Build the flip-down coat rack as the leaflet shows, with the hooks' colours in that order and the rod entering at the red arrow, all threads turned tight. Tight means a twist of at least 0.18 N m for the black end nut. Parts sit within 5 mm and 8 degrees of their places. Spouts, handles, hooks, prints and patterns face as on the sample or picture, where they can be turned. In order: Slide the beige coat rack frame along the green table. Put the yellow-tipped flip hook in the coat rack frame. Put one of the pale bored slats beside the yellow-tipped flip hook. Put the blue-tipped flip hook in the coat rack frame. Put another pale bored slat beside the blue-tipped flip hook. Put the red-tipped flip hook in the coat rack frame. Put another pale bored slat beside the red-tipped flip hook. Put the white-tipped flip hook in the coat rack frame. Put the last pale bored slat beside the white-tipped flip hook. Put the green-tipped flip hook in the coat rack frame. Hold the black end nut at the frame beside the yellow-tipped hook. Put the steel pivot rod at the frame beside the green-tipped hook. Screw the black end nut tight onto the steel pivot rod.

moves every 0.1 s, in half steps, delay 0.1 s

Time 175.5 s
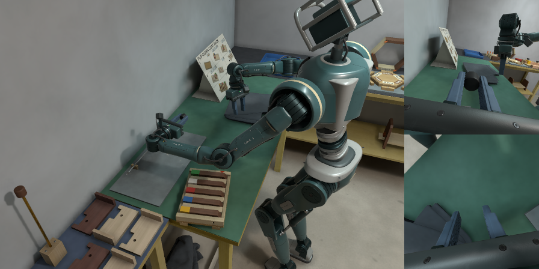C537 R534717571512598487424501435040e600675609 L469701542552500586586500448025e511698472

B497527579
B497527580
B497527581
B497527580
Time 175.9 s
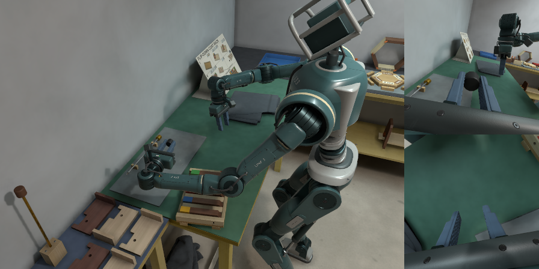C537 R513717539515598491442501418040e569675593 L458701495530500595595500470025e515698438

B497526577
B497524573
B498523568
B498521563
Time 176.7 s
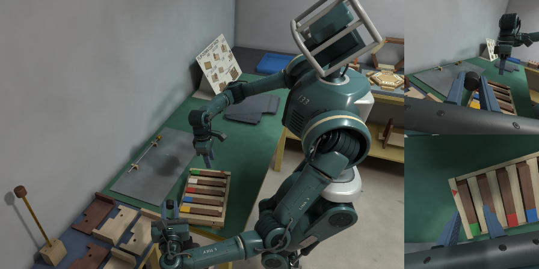C537 R498717480517598497478501402040e527675549 L464701418491500600600500509025e540698386

B499508524
B500505514
hold
hold
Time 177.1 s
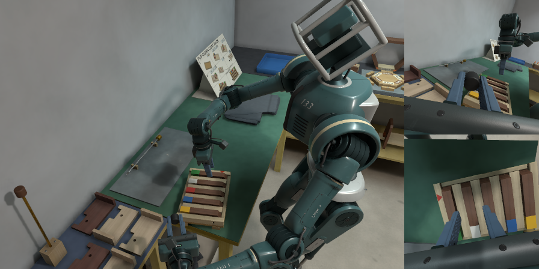C537 R498717470517599498485501401040e522675539 L468701406484500599599500516025e547698378

hold
hold
hold
hold
R499500502
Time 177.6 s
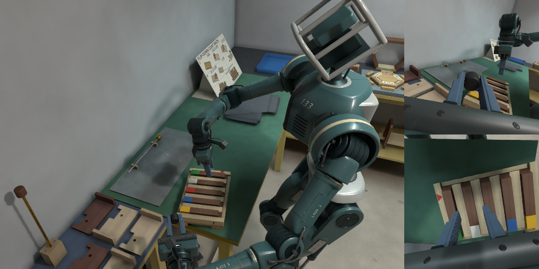C537 R498717471517598498484501401040e522675539 L468701407485500599599500515025e547698378

R492502512499508502500e498490514
R484504526498516504500e500484533
R471510544496528505500e507492547
R460512559495538506500
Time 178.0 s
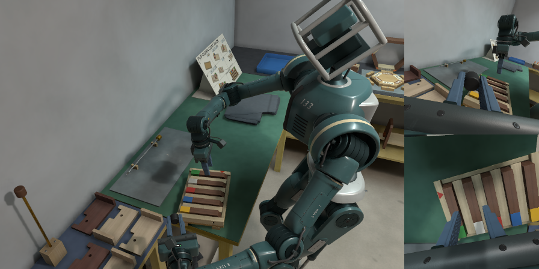C537 R496718475515599496476499403040e522673543 L468701407485500599599500515025e547698378

R453516575494546508500
R446518585493552510500
R443520591493554510500
R441518592495554511500
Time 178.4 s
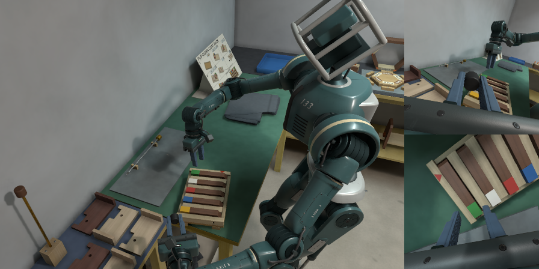C537 R485721491506599486444492418040e527674557 L468701407485500599599500515025e547698378

R441518592497554512500
R441518592499554513500
R442518592499554513500
R442518592500556513500
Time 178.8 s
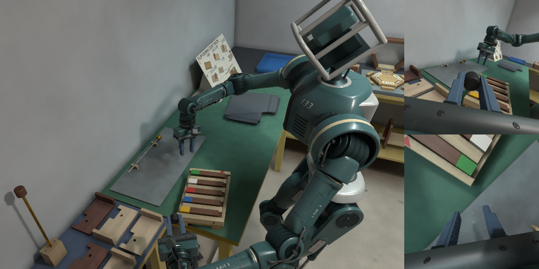C537 R471725511491598484417483447040e533675568 L468701407485500599599500515025e547698378

R442518594501556512500
R443518595503554512500
R445518596505554513500
R445518596506554511500
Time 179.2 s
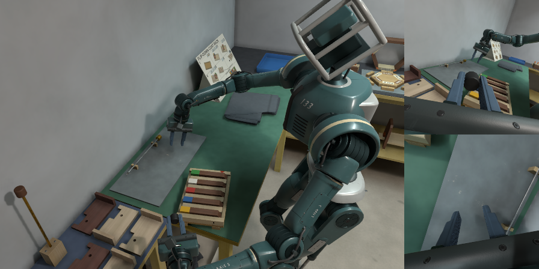C537 R458729531476597491404475485040e537675574 L468701407485500599599500515025e547698378

R445518596506554511500
R447518592506552511500
R453516584507548510500
R461512570506540507500
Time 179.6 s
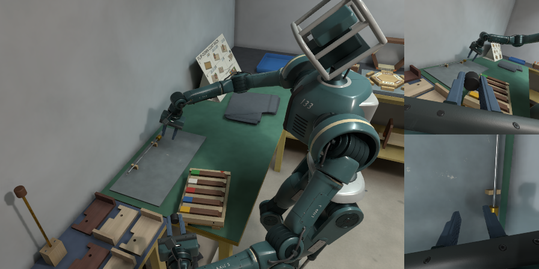C537 R446733552468594506408467522040e536675573 L468701407485500599599500515025e547698378

R471508548504528506500
R481504531505518504500
R492502514504510502500
hold
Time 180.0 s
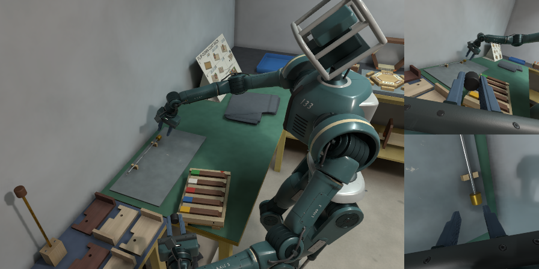C537 R440734561466593516416463538040e533674568 L468701407485500599599500515025e547698378

hold
R500500500
R498502499500500500497
R490508498
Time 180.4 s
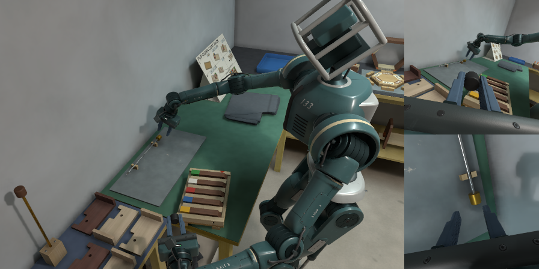C537 R440734562466593516416463539040e532674568 L468701407485500599599500515025e547698378

R482516496
R476524495
R473530496
R480530500499498502500
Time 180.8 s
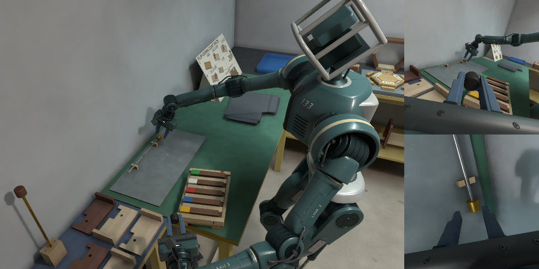C537 R436738561466593516416463539037e529674562 L468701407485500599599500515025e547698378

R488526501
R494524504500500500500
R495520502
R497512501
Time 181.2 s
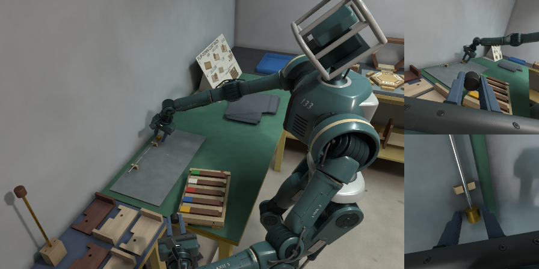C537 R433743561466593515416462539037e525674553 L468701407485500599599500515025e547698378

hold
hold
R503498499
R508482497
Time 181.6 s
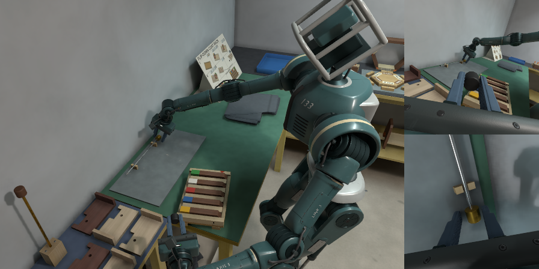C537 R433743561466593516416462539037e524674551 L468701407485500599599500515025e547698378

R513462495
R516452494
R514458493
R509470495
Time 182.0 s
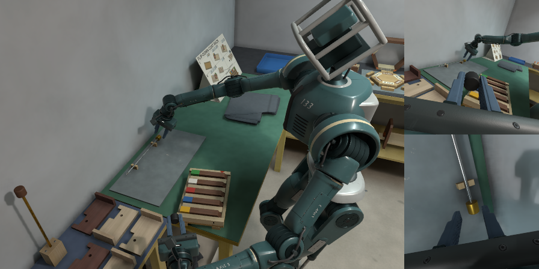C537 R436736560466593515416462539037e528673561 L468701407485500599599500515025e547698378

R505484498
hold
hold
hold
R495512502
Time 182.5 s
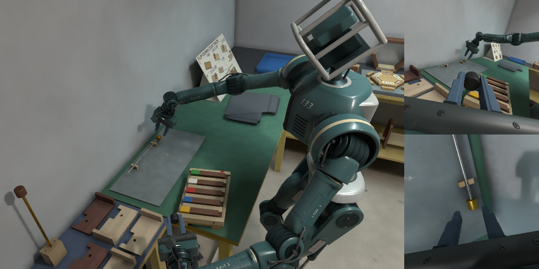C537 R437733560466593515416463539037e530672564 L468701407485500599599500515025e547698378

R491522505
R489532506
R486536507
R489534506
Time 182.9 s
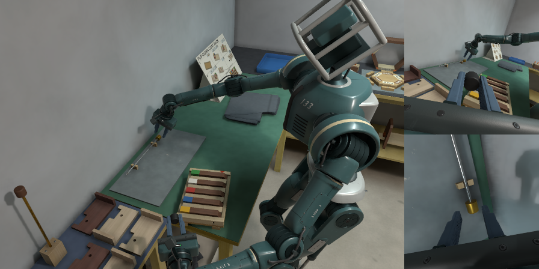C537 R435737560466593515416463539037e528673561 L468701407485500599599500515025e547698378

R492528503
R493524501
R495520502
R497512503
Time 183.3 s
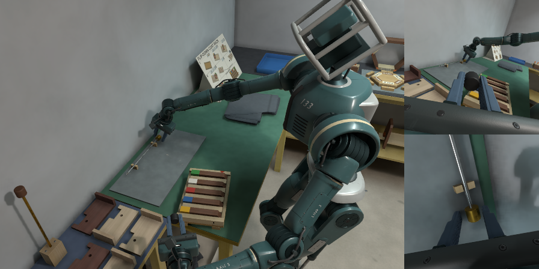C537 R433743561466593515416463539037e525674552 L468701407485500599599500515025e547698378

hold
hold
R503498499
R507484499
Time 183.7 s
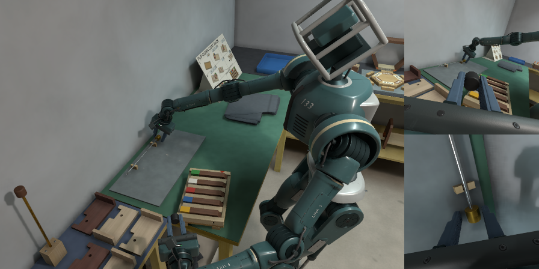C537 R432743562466593515416463539037e524673550 L468701407485500599599500515025e547698378

R512462497
R516450494
R514458493e517498539
R509470495e512502521
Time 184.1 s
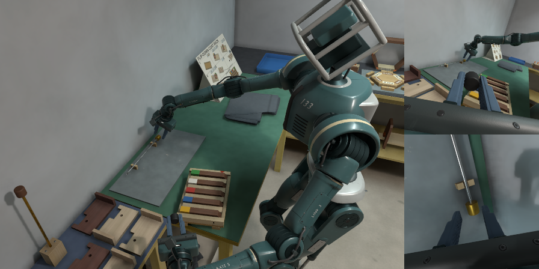C537 R435737560466593516416462539037e528673561 L468701407485500599599500515025e547698378

R505484498
hold
hold
hold
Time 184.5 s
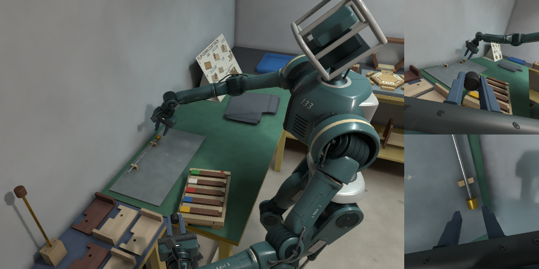C537 R437733560466593515416463539037e530673564 L468701407485500599599500515025e547698378

R496512500
R490522502500498500500
R488532503
R486536507
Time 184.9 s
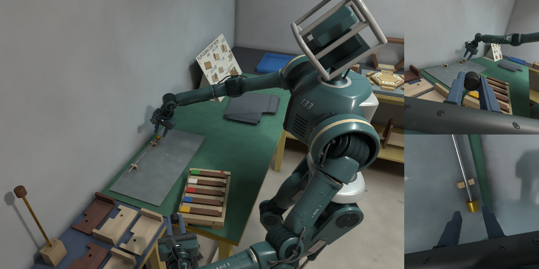C537 R435736560466593515415463538037e529674561 L468701407485500599599500515025e547698378

R487534505
R490528502
R492524503
R496520505
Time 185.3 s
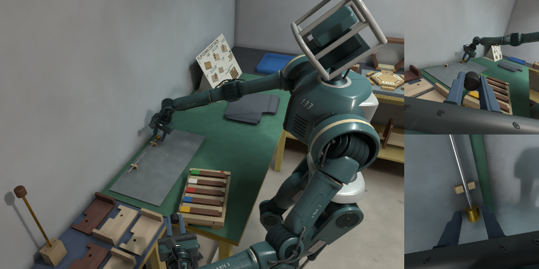C537 R432743561466593515415463538037e525674553 L468701407485500599599500515025e547698378

R497512501
hold
hold
R504498500
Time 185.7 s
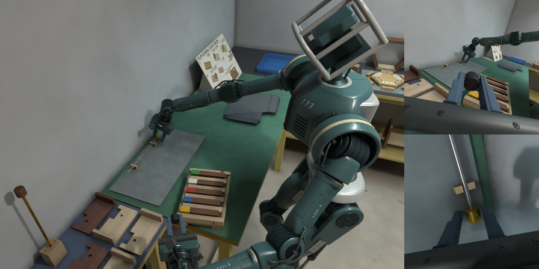C537 R432743562466593515415462538037e523672547 L468701407485500599599500515025e547698378

R508484497
R512464497
R514450493
R514458493
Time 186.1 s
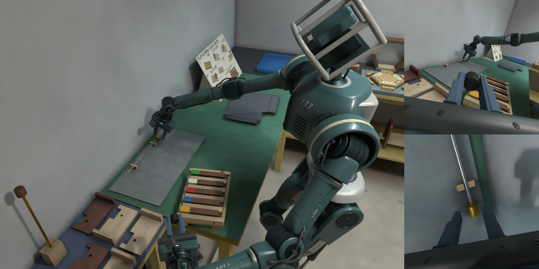C537 R434738561466593515416462538037e526674556 L468701407485500599599500515025e547698378

R511470496
R505484498
hold
hold
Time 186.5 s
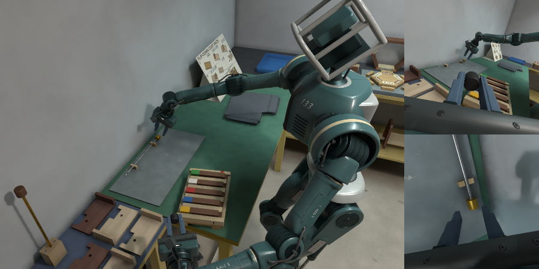C537 R436733560466593515415462538037e529673563 L468701407485500599599500515025e547698378

hold
R495510502499498497497
R490522502498498495500
R487530500496498494500
R484532501496498494500
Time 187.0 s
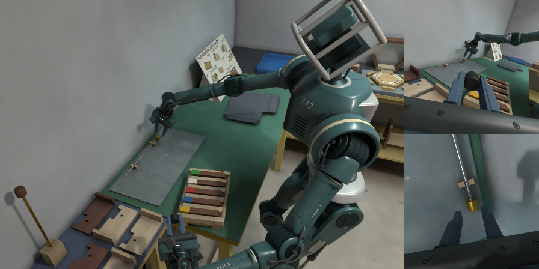C537 R435735560468594514414465538034e527672559 L468701407485500599599500515025e547698378

R488530501
R498524499e470480420
R504514502e482486448
R501504503e493494481
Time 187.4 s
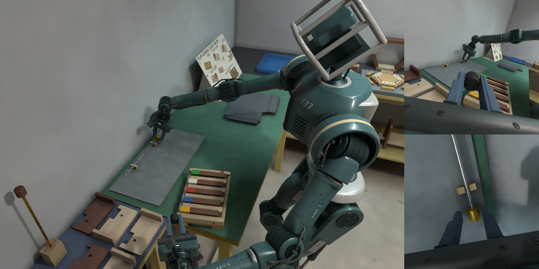C537 R432741560470595512413468537034e520669543 L468701407485500599599500515025e547698378

Re498498499
hold
hold
hold
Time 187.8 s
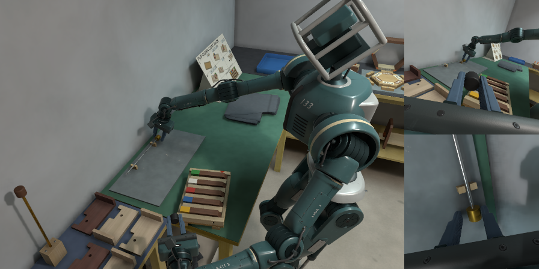C537 R432741561470594513413467537034e520668540 L468701407485500599599500515025e547698378

R500500500500498500500
hold
R494500504503500503500e510518531
R493502506504500506500e523530556
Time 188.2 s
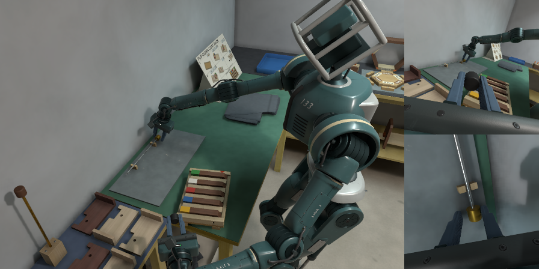C537 R432741561469594513413467537034e520668540 L468701407485500599599500515025e547698378

R497508507503500508500e522526548
R496504505503500508500e513514526
R496502500
hold
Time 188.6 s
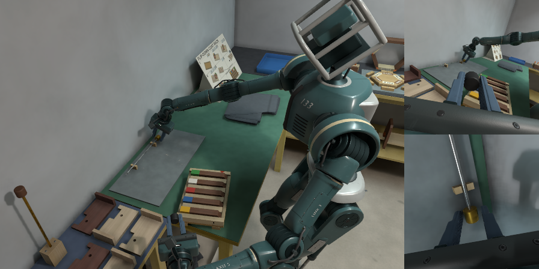C537 R431742562464592515415461536034e523672549 L468701407485500599599500515025e547698378

R500500500
R501500503
hold
hold
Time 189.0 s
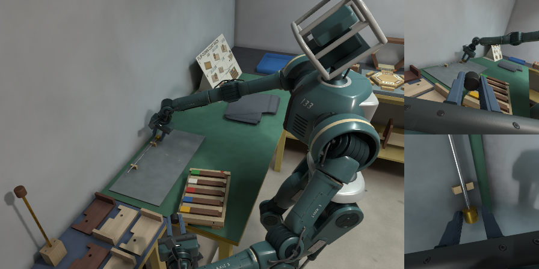C537 R431742562464592515415461536034e523672549 L468701407485500599599500515025e547698378

R500500500500500500466
R500502500
hold
R500500500
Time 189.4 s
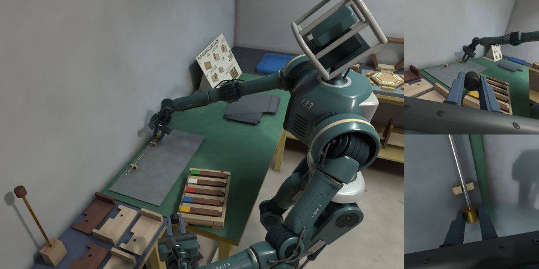C537 R431743562464592515415461536024e523672549 L468701407485500599599500515025e547698378

R500486500
R500468500
R502442501
R507424503498496499500
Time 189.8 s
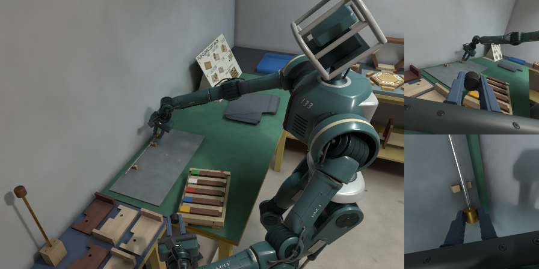C537 R431738562465592516415462535024e524672552 L468701407485500599599500515025e547698378

R528424511498484490500
R550434516496472480500
R564450518494466475500
R568464520494464475500
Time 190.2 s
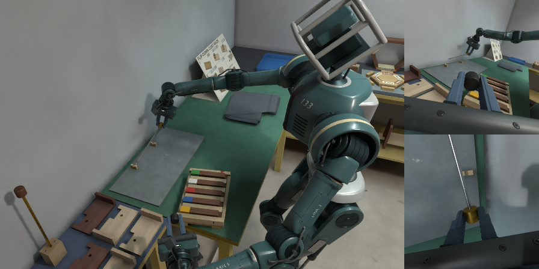C537 R439724564473596510407471523024e529668566 L468701407485500599599500515025e547698378

R570470521494464475500
R570472521495464473500
R562474519494468475500
R552478517494474480500
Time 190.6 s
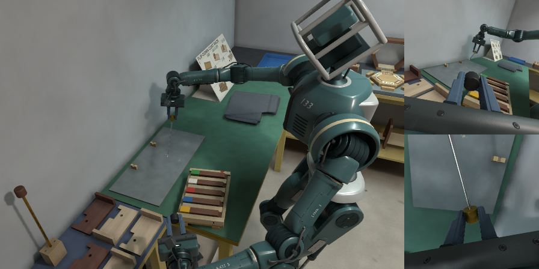C537 R454718569490599503401490497024e535665576 L468701407485500599599500515025e547698378

R539484511496480485500
R525490507498486490500
R512494503
hold
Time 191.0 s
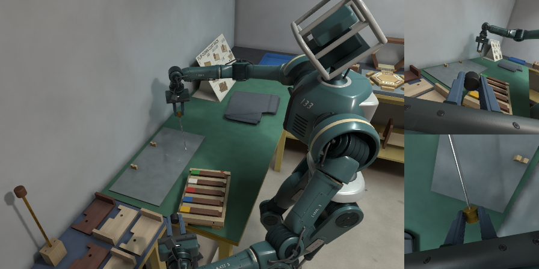C537 R462716572500600501401500484024e537663579 L468701407485500599599500515025e547698378

hold
R500498500498500499500
B499503497
B496508492
R501498498 B493514486
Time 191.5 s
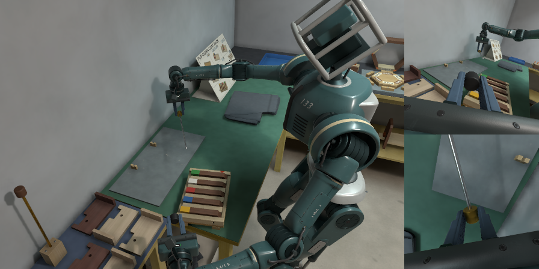C537 R462716572500600500401500484024e537663579 L468701407485500599599500515025e547698377

B490519480
B488524475
B487529471
B485532468
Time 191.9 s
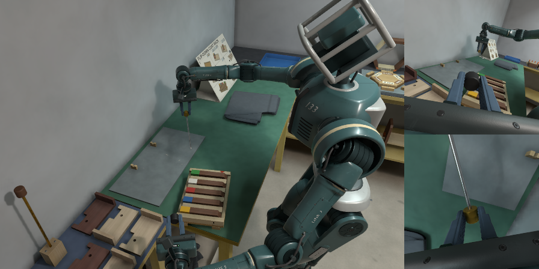C537 R472716572500600500400500490024e547663575 L468701407491500600600500509025e545698373

B484534465
B483536464
B483537463
B484536463
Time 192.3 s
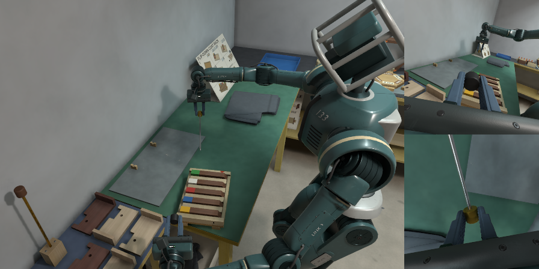C537 R489716570500600500400500500024e565663565 L468701406501500600600500499025e542698365

B485535465
B485532467
B486529470
B488525474
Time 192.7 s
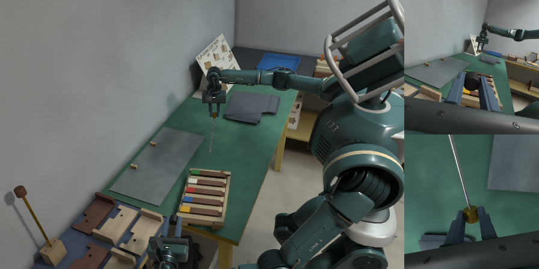C537 R507716566500600500401500511024e581663554 L468701406512500599599500488025e537698356

B490521479
B493515484
B495510490
hold
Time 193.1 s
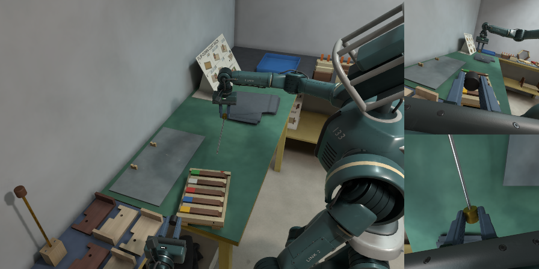C537 R517715563500600500402500518024e591663545 L468701405518499598598500482025e533698352

hold
hold
hold
hold
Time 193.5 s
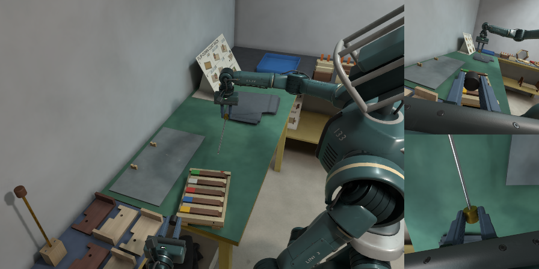C537 R518716563500600500402500519024e592663544 L468701405519500598598500481025e533698351

R506510505 L510508502
R514528513 L519518506
R521550521500500500500 L533530510
R523564522 L544540514
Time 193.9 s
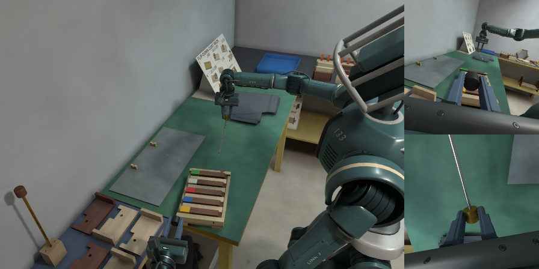C537 R520719564500600500402500519024e593664545 L470703406519500598598500481025e535700351

R520572518500498500500 L558552518
R512570512 L565560521
R505556504 L569564523500498500500
R502536501 L565566521
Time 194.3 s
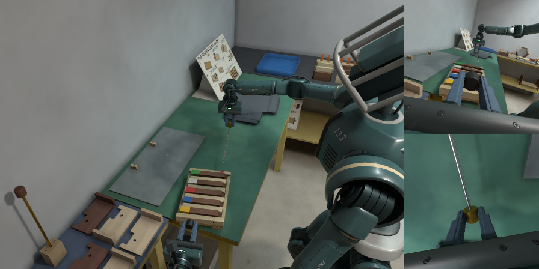C537 R524734568501600500402500517024e595669544 L482714410519499598598500481025e547708350

R501516498 L556568517
R500504500 L544570514
L529568509498500499500
L514562504
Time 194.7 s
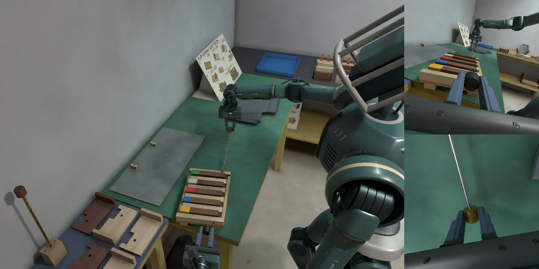C537 R524739568500600501402500517024e594671543 L494728414518499598598501482025e558714350

L505546502
L502530501
L500514500
hold
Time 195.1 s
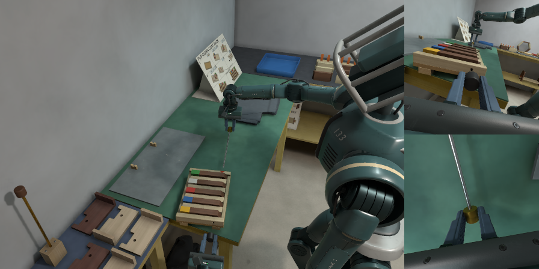C537 R524739568500600501402500517024e594671543 L497739415518500598598500482025e558715352

hold
R498502495 L502504505492500455500e499502506
R498506490 L503506512483500411500
R498508486 L503504517480500394500
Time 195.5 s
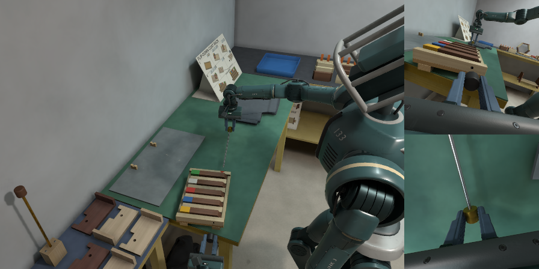C537 R524739568500600501402500517024e594671542 L497740415518500598598487482025e557715353

R498506486 L503502517480500394500
R496504485 L503500517480500394500
R496500485 L502500514481500401500e499500502
R499498488 L500500509489500438500
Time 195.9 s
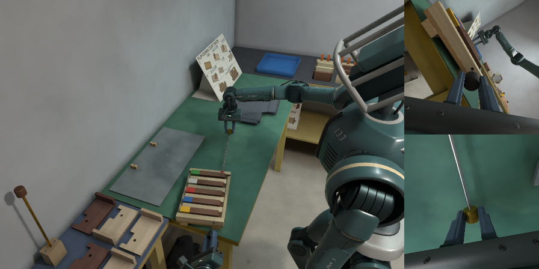C537 R523741565500600501402500517024e594672542 L497740419518500598558419490025e557714352

L501500503497500477500
hold
hold
L500500500498500495500
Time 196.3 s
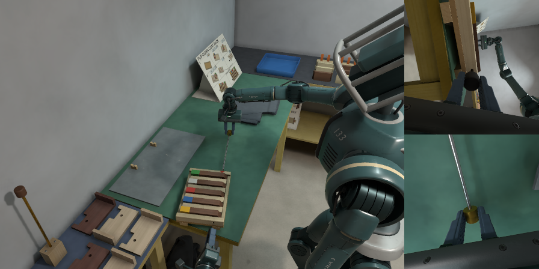C537 R523741564500600501402500517024e594673542 L498740420518500598533406494025e557714353

R498500495499500502500 L501500503494500471500
R496500489 L500500504489500447500
R496500489 L502500505488500435500
R496498489 L502498505487500432500
